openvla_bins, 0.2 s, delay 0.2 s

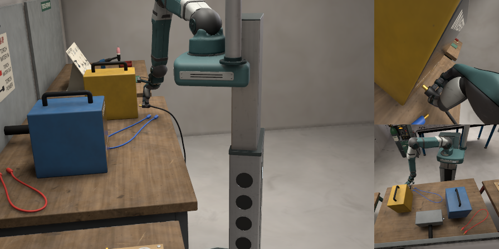R -210 -104 2174, -18 93 31, -22 -34 91, 15, tips 14 33 123, 20 63 125, 3 63 125. Base. Camera 1507, -3 -95 -32

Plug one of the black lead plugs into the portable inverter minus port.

128 128 128 128 128 128 1 128 128 128 128 128 128 128 128 128 128 128 128
